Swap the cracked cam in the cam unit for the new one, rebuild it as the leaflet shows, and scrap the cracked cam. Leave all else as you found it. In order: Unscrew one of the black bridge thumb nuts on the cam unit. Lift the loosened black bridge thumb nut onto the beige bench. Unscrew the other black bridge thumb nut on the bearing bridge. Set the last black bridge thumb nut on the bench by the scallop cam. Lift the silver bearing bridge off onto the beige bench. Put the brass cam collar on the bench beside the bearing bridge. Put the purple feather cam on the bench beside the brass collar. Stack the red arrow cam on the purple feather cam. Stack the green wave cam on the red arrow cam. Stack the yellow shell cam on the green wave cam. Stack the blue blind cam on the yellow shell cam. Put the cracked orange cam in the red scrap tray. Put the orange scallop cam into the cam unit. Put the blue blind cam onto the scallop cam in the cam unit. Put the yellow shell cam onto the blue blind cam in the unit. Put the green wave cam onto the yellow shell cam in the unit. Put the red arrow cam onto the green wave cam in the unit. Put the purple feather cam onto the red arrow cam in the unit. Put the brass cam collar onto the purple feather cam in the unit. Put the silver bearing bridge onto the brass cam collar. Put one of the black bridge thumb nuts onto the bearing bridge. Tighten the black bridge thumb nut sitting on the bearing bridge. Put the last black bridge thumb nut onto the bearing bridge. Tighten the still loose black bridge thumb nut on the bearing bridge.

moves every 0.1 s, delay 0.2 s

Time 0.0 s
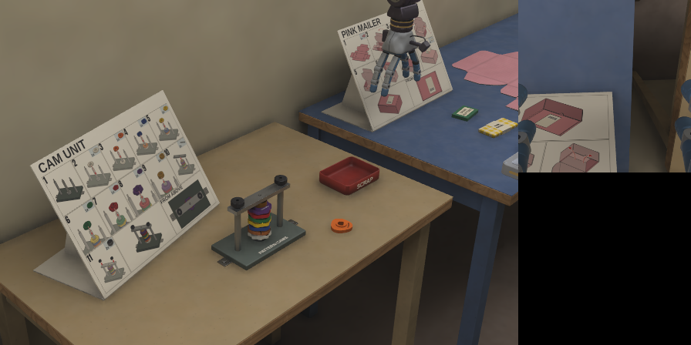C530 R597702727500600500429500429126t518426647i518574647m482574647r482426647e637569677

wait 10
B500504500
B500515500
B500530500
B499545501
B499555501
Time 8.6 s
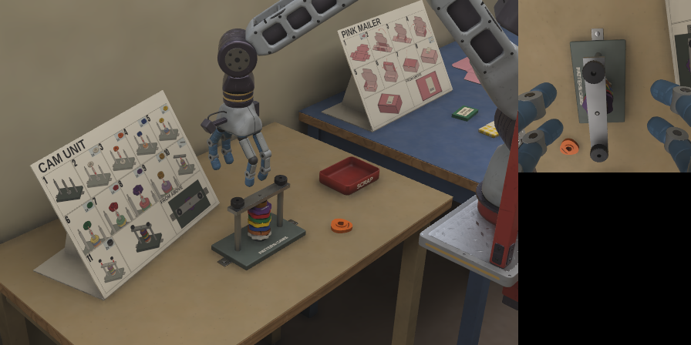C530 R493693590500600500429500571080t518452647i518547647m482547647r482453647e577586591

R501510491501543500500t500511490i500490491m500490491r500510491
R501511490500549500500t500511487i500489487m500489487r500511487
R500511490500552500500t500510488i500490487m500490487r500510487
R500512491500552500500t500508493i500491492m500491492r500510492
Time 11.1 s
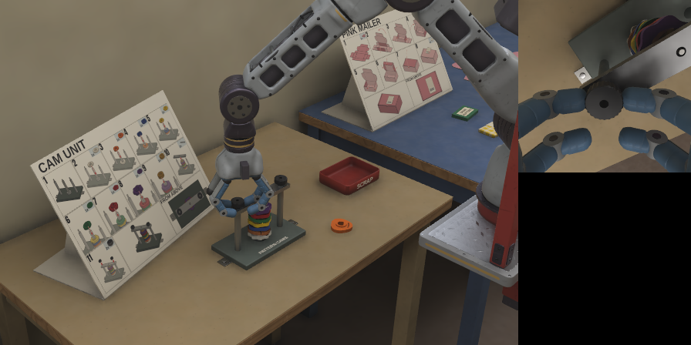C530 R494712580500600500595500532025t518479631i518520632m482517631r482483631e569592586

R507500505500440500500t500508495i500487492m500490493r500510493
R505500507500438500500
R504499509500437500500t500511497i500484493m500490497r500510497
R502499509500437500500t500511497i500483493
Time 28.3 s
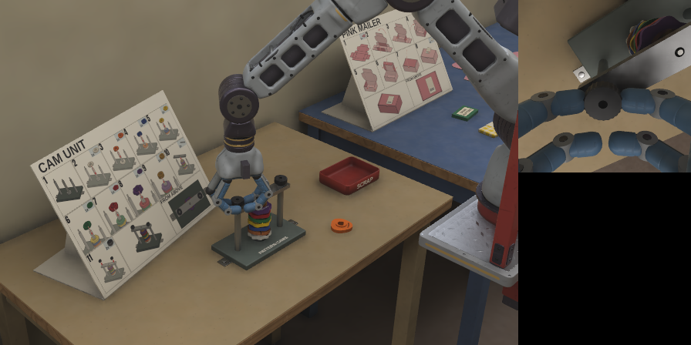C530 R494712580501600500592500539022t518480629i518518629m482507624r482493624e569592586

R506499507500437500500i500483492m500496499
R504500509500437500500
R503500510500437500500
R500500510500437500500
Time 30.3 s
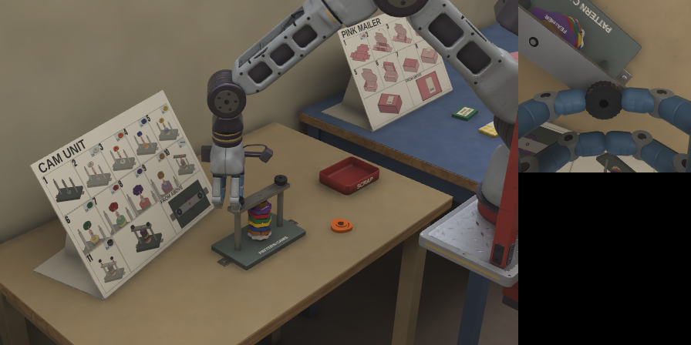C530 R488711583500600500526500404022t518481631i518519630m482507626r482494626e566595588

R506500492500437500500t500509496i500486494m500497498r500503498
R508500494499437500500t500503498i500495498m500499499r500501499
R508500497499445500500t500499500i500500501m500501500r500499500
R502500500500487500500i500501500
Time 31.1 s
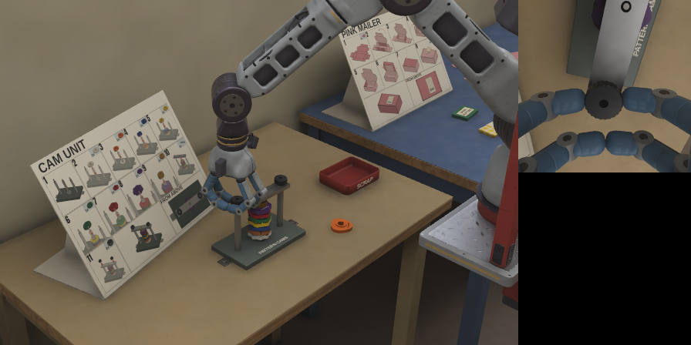C530 R489711581500600500566500425026t518479631i518521631m482508626r482492626e567594587

R496500509500563500500t500493500i500508500m500514503r500486503
R499500510500563500500t500498500i500505500m500513503r500487503
R501500510500563500500m500509503r500491503
R503499509500563500500t500502500i500499500
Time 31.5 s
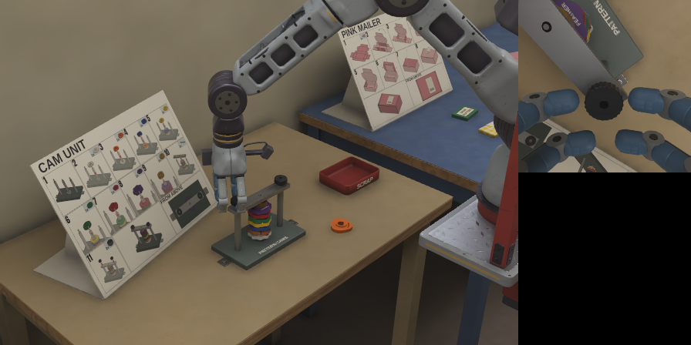C530 R488712585500600500493500400039t518473630i518528630m482520629r482480628e566595589

R505500508500563500500i500498500
R507500506500563500500i500497500
R509500505500563499500i500498500r500499500
R509500503500563499500
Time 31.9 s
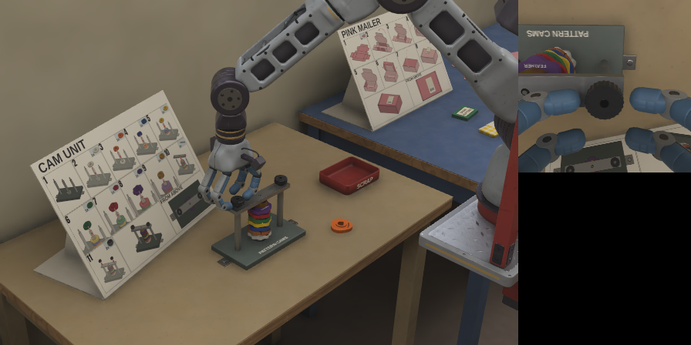C530 R490711588500600500418499443036t518475630i518526630m482524630r482476630e567594590

R509500501501562500500
R509500499501562500500
R509500497500563500500
R509500495500563500500
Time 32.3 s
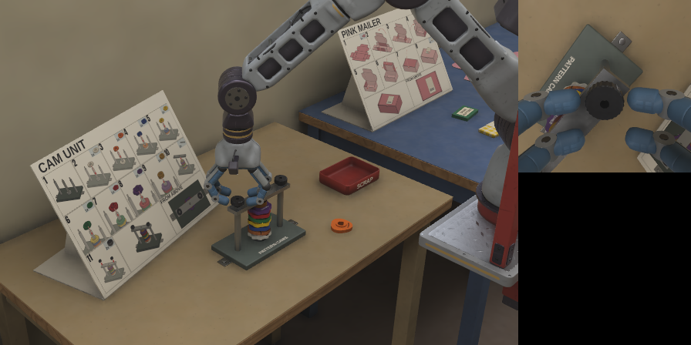C530 R494711588500600500408500539035t518475630i518525630m482525630r482475630e569592590

R507500493500563500500
R505500491500563500500
R503500491500563500500
R501499490500563500500
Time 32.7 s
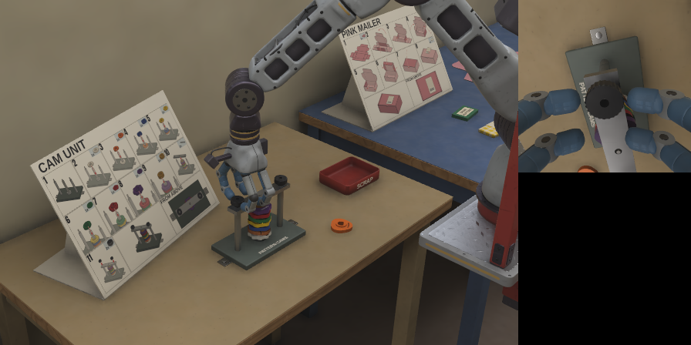C530 R497712586500600500462500593035t518475630i518525630m482525630r482475630e571590589

R499500491500563500500
R497500491500563500500
R495500492500563500500t500502500i500499500m500498500r500501500
R493500493500563500500t500505500i500495500m500495500r500505500
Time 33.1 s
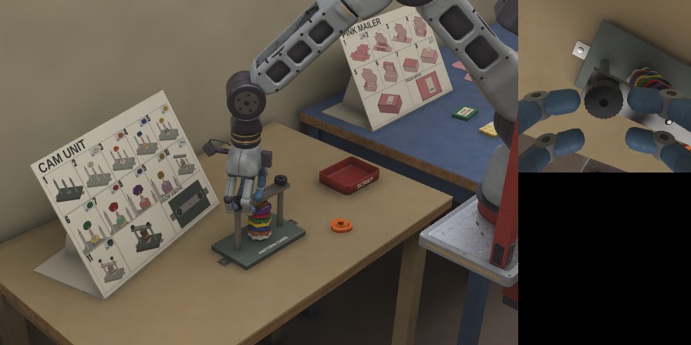C530 R496711582500600500558500581034t518475630i518525630m482525630r482475630e571590587

R492500495500559499500t500508500i500492500m500492500r500508500
R495501497500538499500t500510500i500489500m500490500r500511500
R498500499500515500500t500501500i500495500m500495500r500505500
Rt500496500i500501500m500495500r500505500
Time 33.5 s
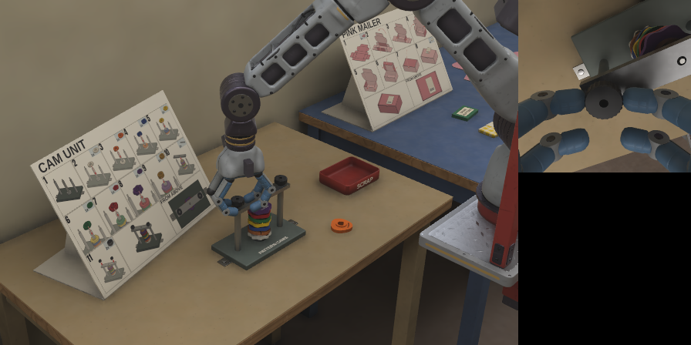C530 R494711580500600500596500529023t518481631i518520631m482518631r482482630e569592586

Rt500499498i500496498m500498499r500502499
R501501501500496500500t500505497i500490495m500492496r500508496
R503500502500475500500t500510496i500484492m500488493r500512493
R506500504500452500500t500510496i500484492m500488493r500512493
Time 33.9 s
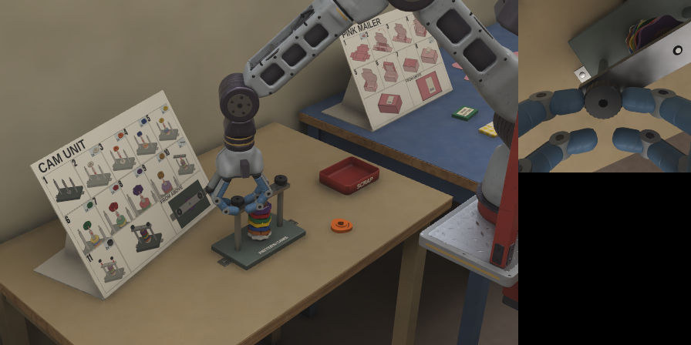C530 R494711580500600500595500532023t518480630i518518630m482510628r482489628e569592586

R507500506500440500500t500511495i500481491m500490495r500510495
R506500507500437500500t500511495m500492497r500508497
R504500508500437500500
R502500509500437500500m500492496
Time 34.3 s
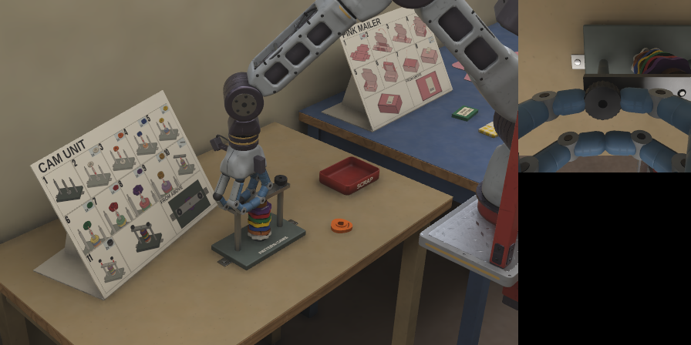C530 R497711582500600500550500587021t518481630i518518630m482506627r482494627e571591587

R500500509500437500500
R498500509500437500500
R496500508500437500500
R494500507500436500500
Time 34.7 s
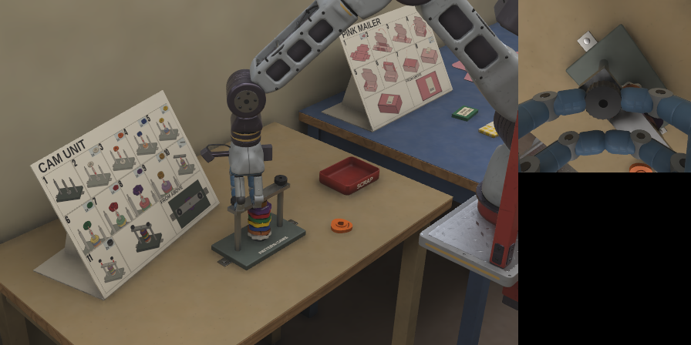C530 R497711586500600500463500593021t518481630i518518631m482506627r482494627e571590589

R493500506500436500500
R492500504500437500500
R491500502500437500500
R491500500500437500500
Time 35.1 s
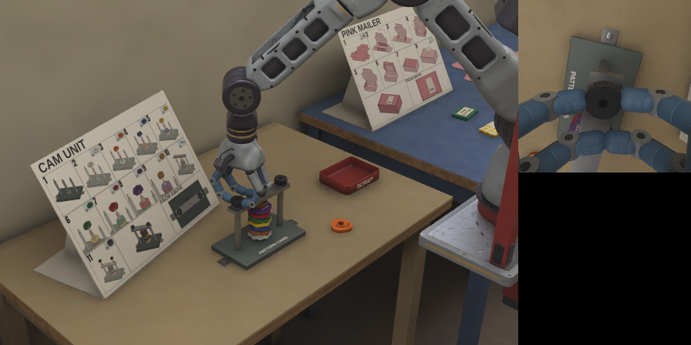C530 R494711589499600500404499529021t518481631i518518631m482506627r482494627e570592590

R491500498500437500500
R492500496500437500500
R493500494500437500500
R494500492500437500500
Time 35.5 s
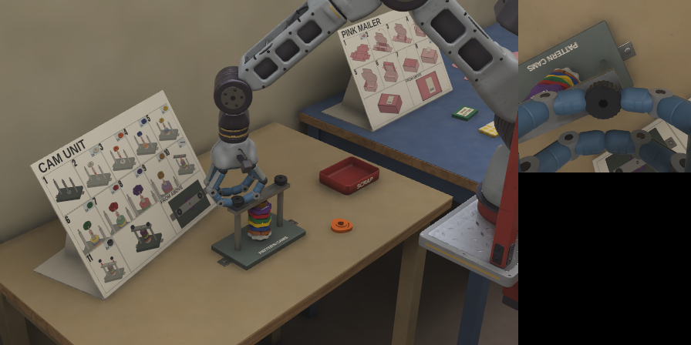C530 R490711588500600500424500435021t518481631i518518631m482506627r482494627e567594590

R496500491500437500500
R498500491500437500500
R500500491500437500500
R502500491500437500500
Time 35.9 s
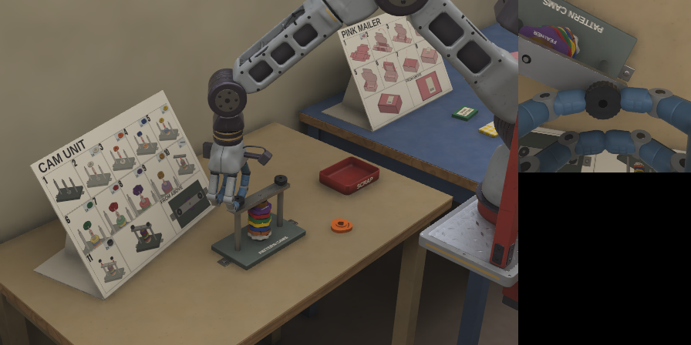C530 R488711584500600500492500400021t518481631i518518631m482506627r482494627e566595589

R504499491499437500500
R506498492499437500500
R508497494500437500500
R508497496500441501500
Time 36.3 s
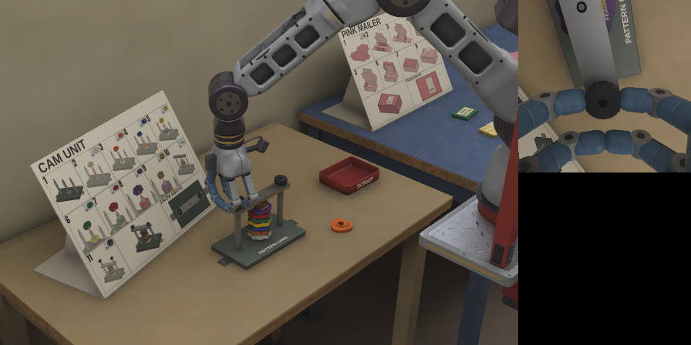C530 R490711581500600500573499432021t518481631i518518631m482506627r482494627e567594587

R505499498500462500500
R502500500500485500500
hold
hold
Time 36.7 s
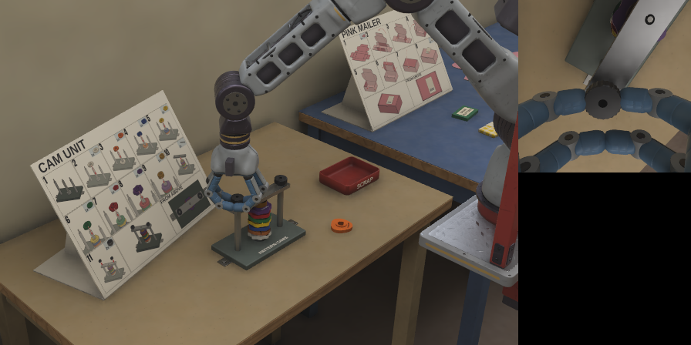C530 R492710580500600500598500482021t518481631i518518631m482506627r482494627e569593586

R500497500
R499493499500503500500
R495487495500518500500
R489484491500535500500
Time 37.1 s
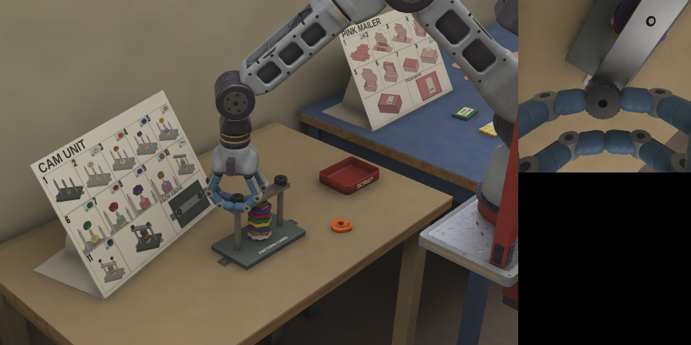C530 R492708580500600500598500478021t518481631i518518631m482506627r482494627e569592586

R483486486500546500500i500482491
R480492484500550500500
R480502483500552500500
R481511484500552500500
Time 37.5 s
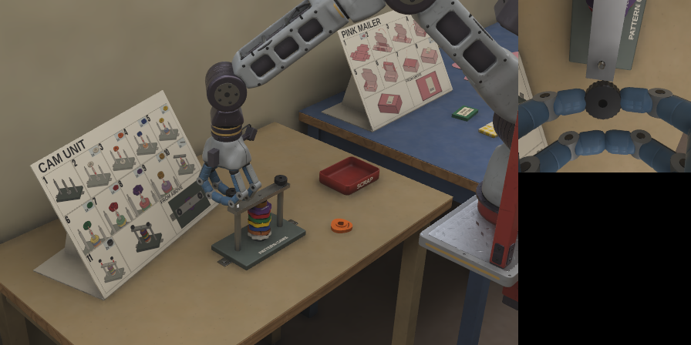C530 R486704575500600500571500429021t518481631i518518631m482506627r482494627e567594584

R484520486500552500500
R488524490500552500500
R491527493500553500500
R493528494500553500500
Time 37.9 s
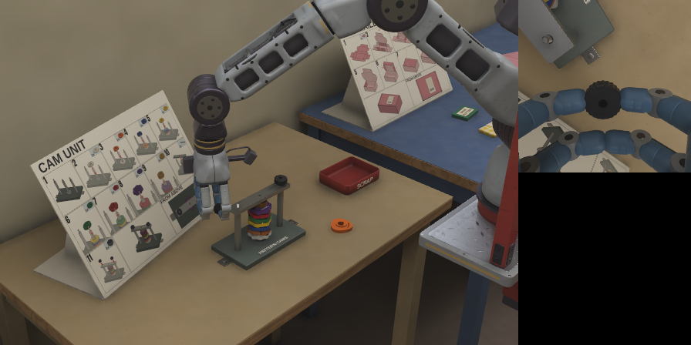C530 R479712569500600500495500400021t518481631i518518631m482506627r482494627e561602581

R494529495500553500500
R496529497500552501500
R497530498500552501500
R498529498500553500500
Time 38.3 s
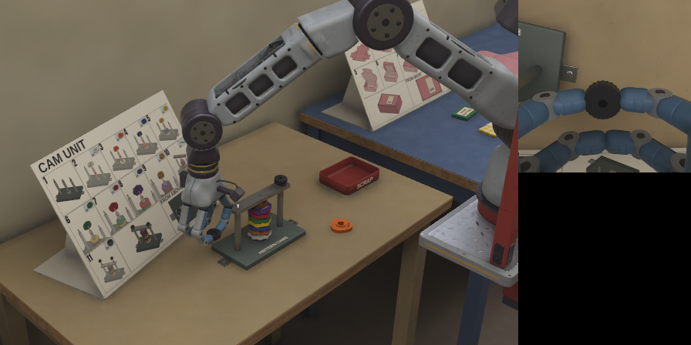C530 R476724567500600500428500430021t518481631i518518631m482506627r482494627e555609579

R498530498500553500500
R499529499500552500500
R500526500500546501500
R500522500500539501500
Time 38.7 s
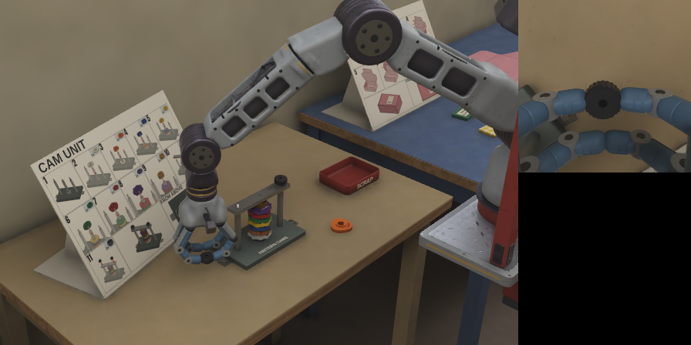C530 R476736566500600500400500498021t518481631i518518631m482506627r482494627e551616578

R500517499500523500500
R500513500500509500500t500508496i500487494m500495497r500505497
R500507500t500503499i500495499m500498499r500502499
Rt500499500i500499500m500501500r500499500
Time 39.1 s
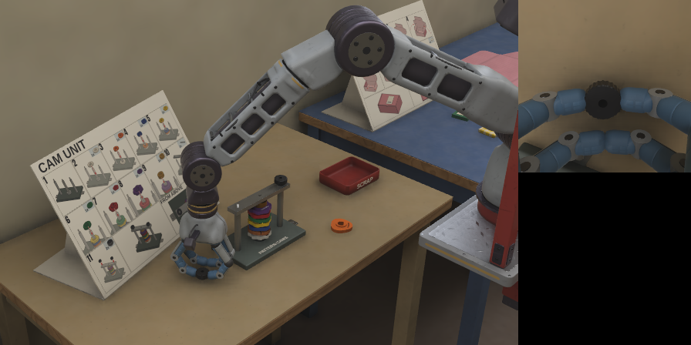C530 R476742566500600500403500525021t518481631i518518631m482506627r482494627e549620578

R500501500i500501500
Rm500501500r500499500
Rt500499500i500501500m500501500r500499500
Rt500497500i500503500m500503500r500497500
Rt500494500i500506499m500509501r500491501
Rt500493500i500509499m500515502r500485502
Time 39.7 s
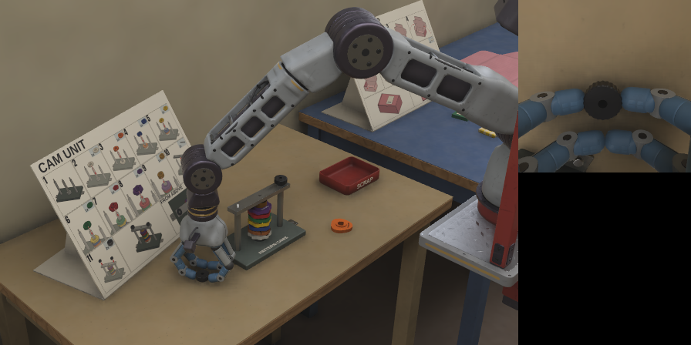C530 R476743566500600500403500525027t518478631i518520631m482508628r482492628e548621578

Rt500497499i500505499m500514502r500486502
Rt500499500i500504500m500512502r500489502
Ri500501500
Ri500499500r500496501
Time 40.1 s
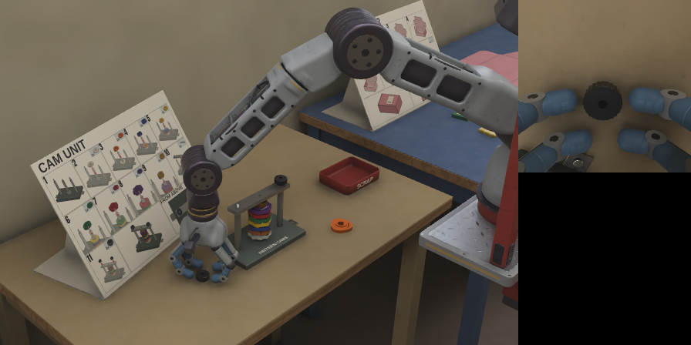C530 R476743566500600500403500525039t518472630i518527630m482523630r482477630e548621578

Ri500499500
hold
Rt500501500
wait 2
R500489500
R500478500500503500500
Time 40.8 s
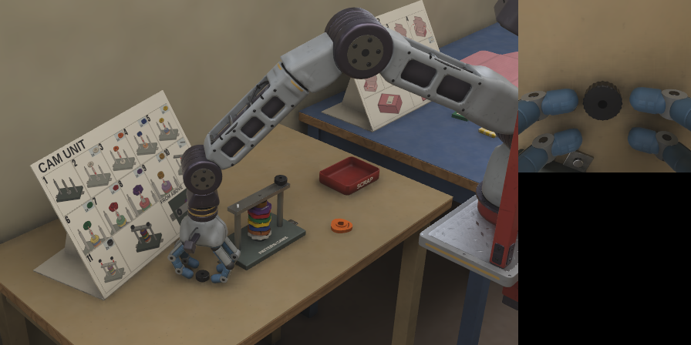C530 R476743566500600500403500525038t518473631i518527630m482527631r482473631e548621578

R501467501500517500500
R502462503500534499500
R506456506500545499500
R510454509500550500500
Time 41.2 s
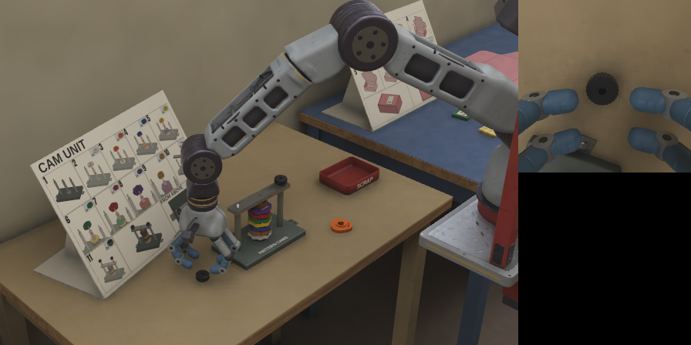C530 R476731567500600500412500547038t518473631i518527630m482527631r482473631e552614579

R516455514500552500500
R521459519500552499500
R525466524500552499500
R529471527501552499500
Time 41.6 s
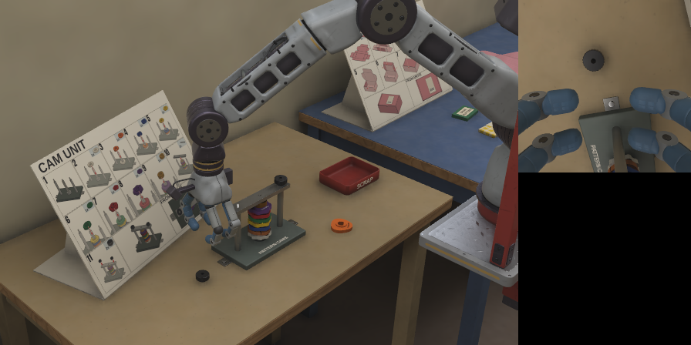C530 R482713572500600499466500594038t518473631i518527630m482527631r482473631e562600583

R532478530501552499500
R534483531500552500500
R536490533500552500500
R537495534500552499500
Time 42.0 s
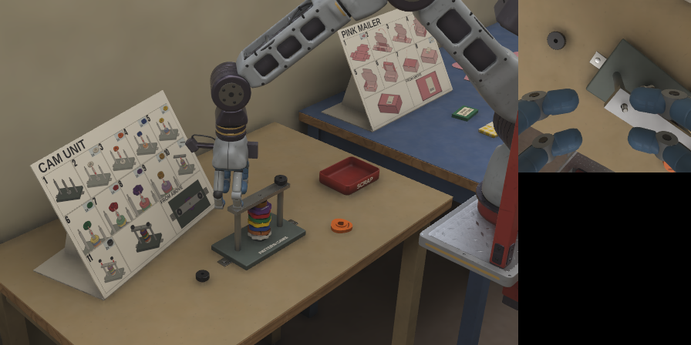C530 R493704583500600500529500596038t518473631i518527630m482527631r482473631e574588589

R536502534500552499500
R535506532501551499500
R530511527501545499500
R522514520501535499500
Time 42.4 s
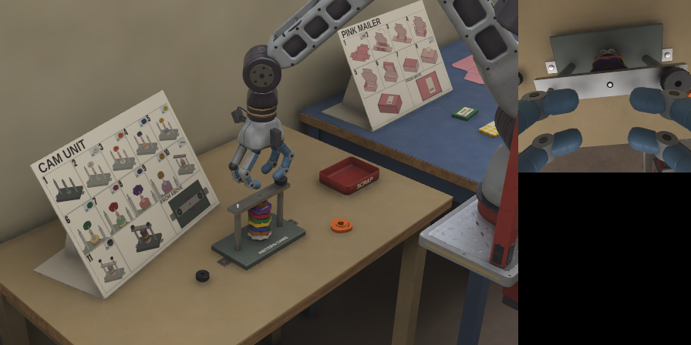C530 R510703598499600500591501542038t518473631i518527630m482527631r482473631e584581595

R511517511500520500500
R504518503500508500500
R500515500
R500509499
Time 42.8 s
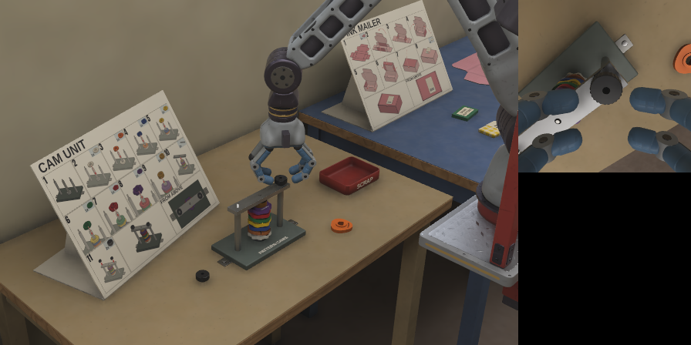C530 R516709604500600500599500510038t518473631i518527630m482527631r482473631e584581598

R500504500
hold
hold
hold
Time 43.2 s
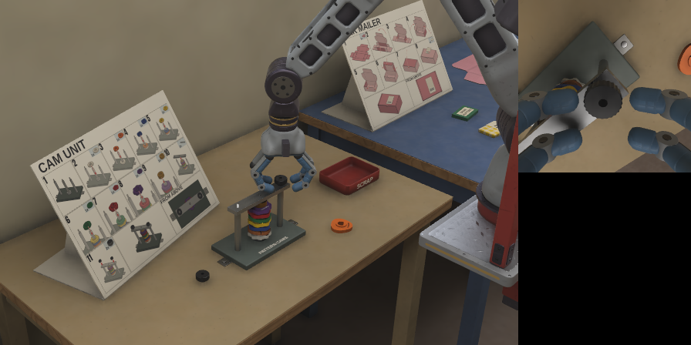C530 R516712603500600500600500510038t518473631i518527630m482527631r482473631e582582598

Rt500503500i500497500m500497500r500504500
Rt500507500i500493500m500493500r500507500
Rt500510500i500490500m500490500r500510500
Rt500510500i500489500m500489500r500511500
Rt500497500i500498500m500499500r500500499
R500501500t500499497i500495496m500497497r500503497
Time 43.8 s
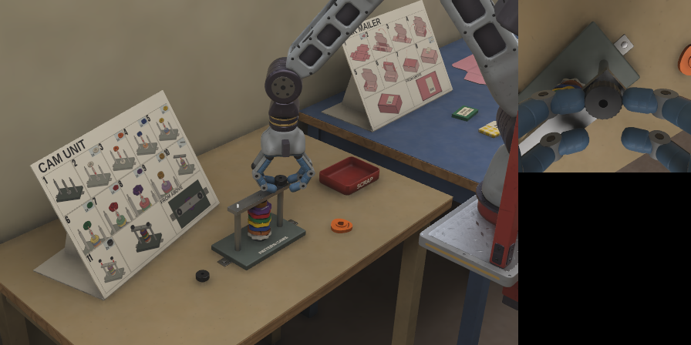C530 R516712603500600500600500510023t518481632i518520632m482516631r482484631e582582598

Rt500504495i500490493m500493494r500507494
Rt500508495i500487492m500488493r500512493
Ri500488494m500491496r500509496
Rt500511497i500484494m500492498r500509498
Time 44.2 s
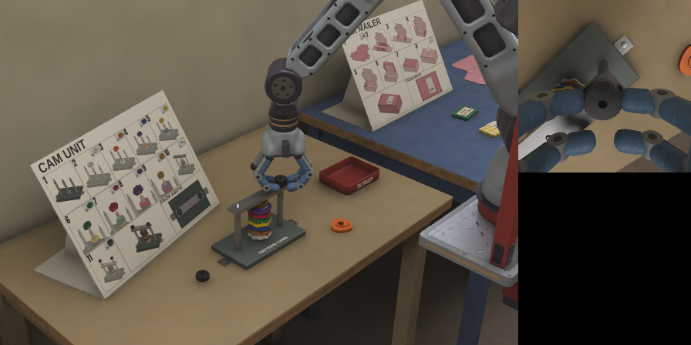C530 R516712603500600500600500510023t518480629i518518629m482511626r482489625e582582598

R502499500500486500500i500483494
R505499501500462500500t500511496i500483493m500495499
R508500503500445500500i500482491r500505498
R508500505500438500500
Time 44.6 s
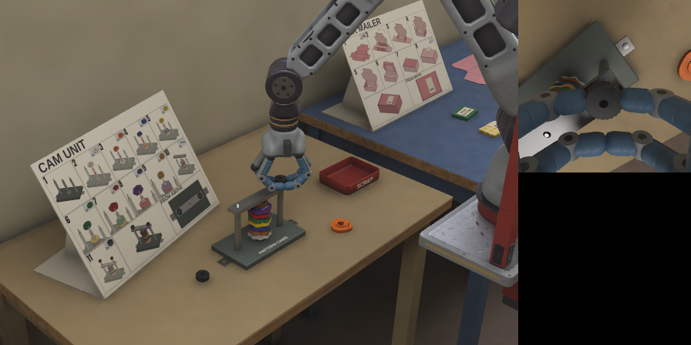C530 R517712604500600500595500533021t518481630i518518631m482507626r482494626e583582598

R507500507500437500500
R505500508500437500500
R503500509500437500500
R501500510500437500500
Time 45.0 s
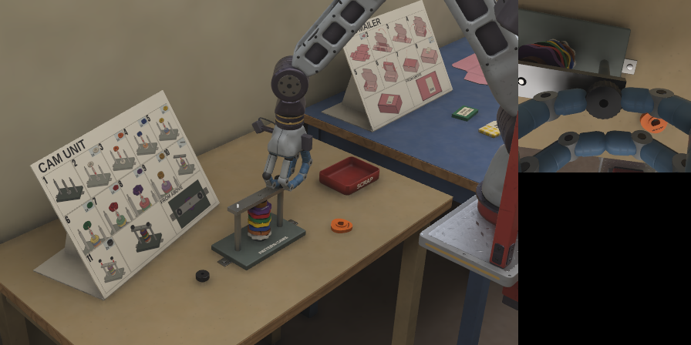C530 R520712606500600500535500594021t518481631i518518631m482507626r482494626e584581599

R498500509500437500500
R496500509500437500500
R495500508500436500500
R493500506500436500500
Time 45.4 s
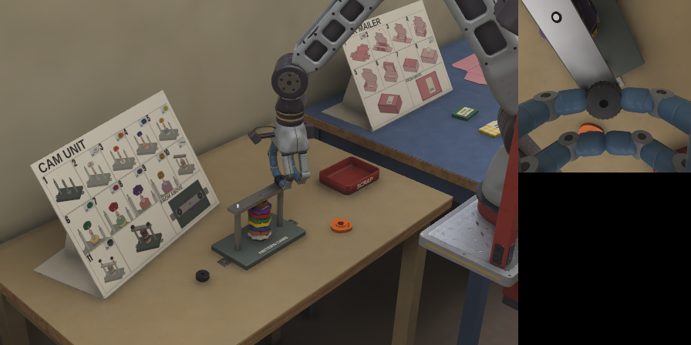C530 R519712610500600500449500586021t518481631i518518631m482507626r482494626e584581601

R492500504500437500500
R491500503500437500500
R491500501500437500500
R491500498500437500500
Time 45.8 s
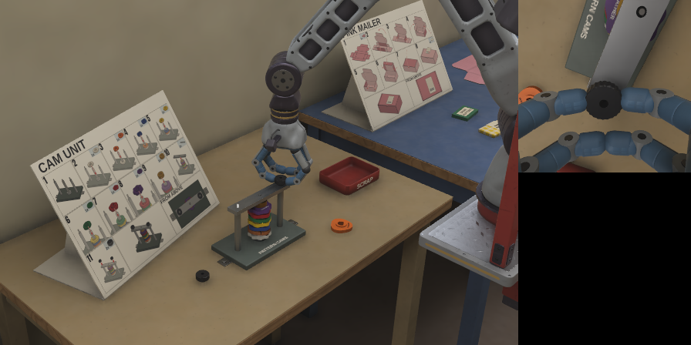C530 R516712612500600500401500513021t518481631i518518631m482507626r482494626e582582602

R491500496500437500500
R492500494500437500500
R494500493500437500500
R495500492499437500500
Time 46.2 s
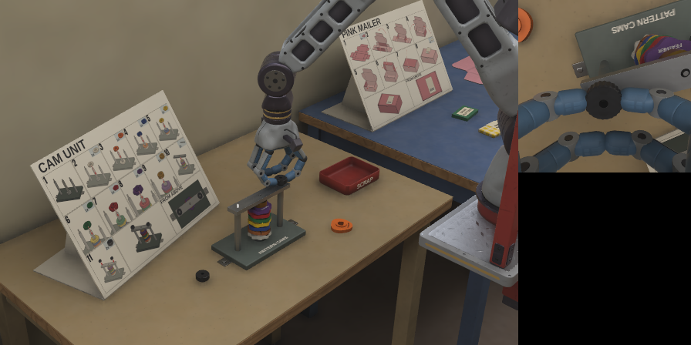C530 R512712611500600500428500431021t518481631i518518631m482507626r482494626e580584601

R497500491499437500500
R499500490500437501500
R502500490500437501500
R504500491500437500500
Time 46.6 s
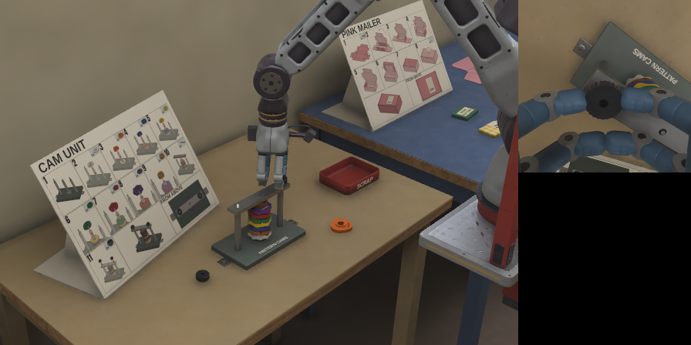C530 R511712607500600500509500400021t518481631i518518631m482507626r482494626e579584600

R505500492500437500500t500505498i500490496m500497499r500503499
R507500494500437500500t500501500i500499500m500499500r500501500
R505500497499464500500t500499500i500501500m500501500r500499500
R498501501500511500500
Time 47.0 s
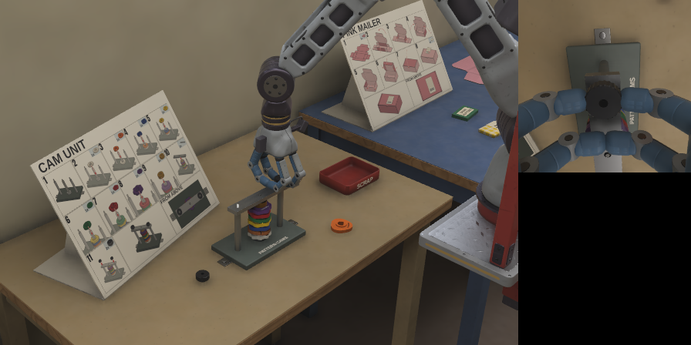C530 R514712604500600500588500452023t518480631i518519631m482507627r482494626e581583598

R494501505500548500500t500499500m500501500r500498500
R494501507500561500500t500499500i500501500m500502500
R496500509500563500500t500495499i500504499m500505500r500495500
R497500509500563500500t500493499i500508499m500514502r500487502
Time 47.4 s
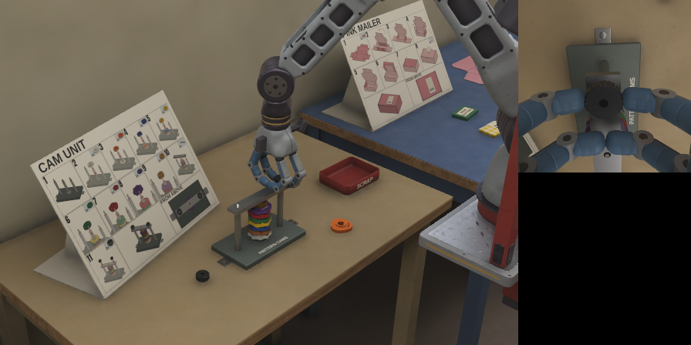C530 R512712606500600500552500415026t518479631i518521631m482508627r482492626e580584599

R499500510500563500500t500495499m500514503r500486503
R501500510500563500500t500499500i500503500m500511503r500488503
R503500509500563500500t500502500i500499500m500506502r500493502
R505499507500563500500
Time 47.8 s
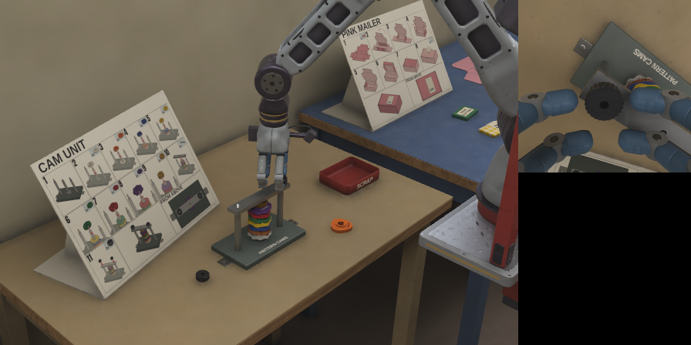C530 R511712610500600500466500406039t518473630i518528630m482522629r482479629e579584601

R507500506500563500500i500498500m500502501r500498501
R509500505500563500500
R510500503500563500500
R510499500500563500500
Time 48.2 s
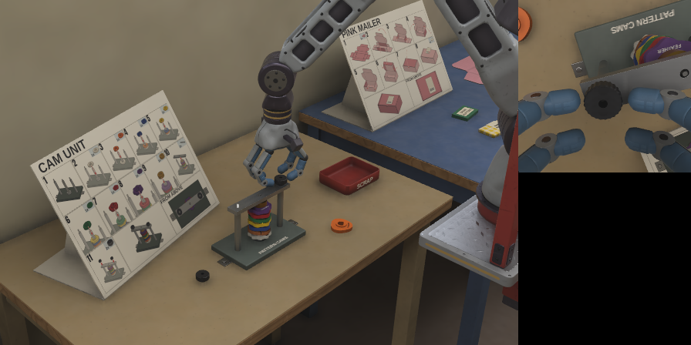C530 R514712612500600500405500468035t518475630i518525630m482525630r482475630e581583602

R509500498500563499500
R509500496500563499500
R508500494500562500500
R507500493500562500500
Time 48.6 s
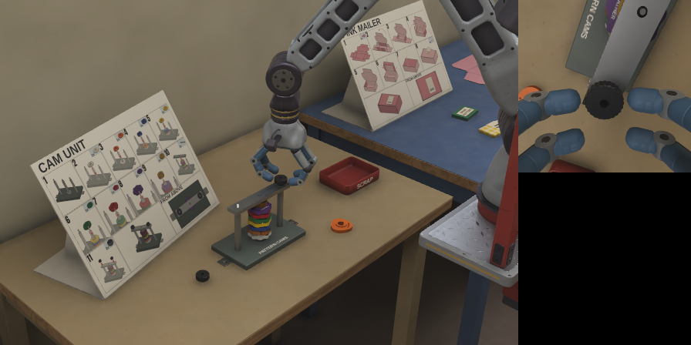C530 R518712612500600500416500554035t518475630i518525630m482525631r482475630e583582602

R504500492500563500500
R502500491500563500500
R501500490500563500500
R499501490500563499500
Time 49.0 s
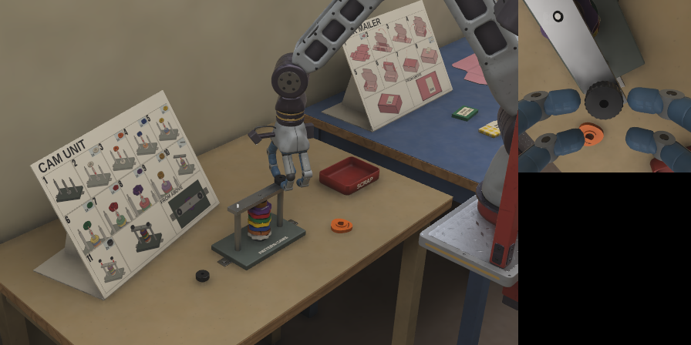C530 R520712608500600500489500599035t518475630i518525630m482525631r482475630e585580600

R496500491500563499500
R494500493500563500500
R493500494501563500500t500504500i500497500m500497500r500503500
R492500495500563500500t500507500i500493500m500493500r500507500
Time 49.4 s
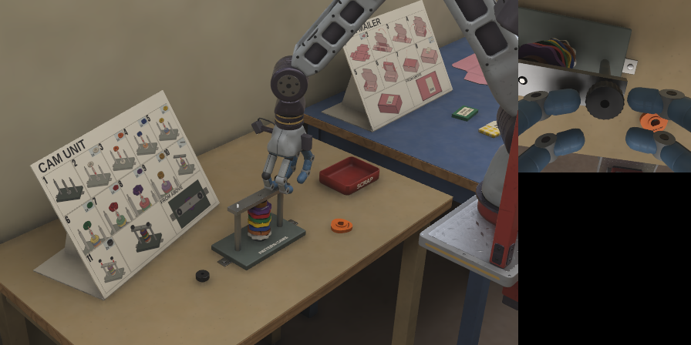C530 R518712604500600500579500562034t518475630i518525630m482525631r482475630e584581598

R493500497500550500500t500510500i500490500m500490500r500510500
R496500499500526500500t500510500i500489500m500490500r500510500
Rt500499498i500498498m500498498r500502498
Rt500502496i500492494m500495495r500504495
